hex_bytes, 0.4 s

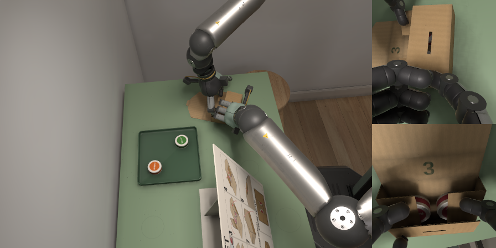R 58 925 720, 27 96 -3, 25 -4 97, 54, tips 0 -36 132, 23 103 129, 0 36 136, -23 103 129. L 102 905 652, -10 77 62, 92 31 -25, 0, tips 0 -1 144, 23 -11 108, 0 -11 108, -23 -11 108. Camera 955, -5 82 57, 100 6 0

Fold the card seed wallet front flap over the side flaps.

8017FC7FF80080080089C80080080080080080080080E8008008008007F283E822800800800FFF800800800800800800800800800800800800
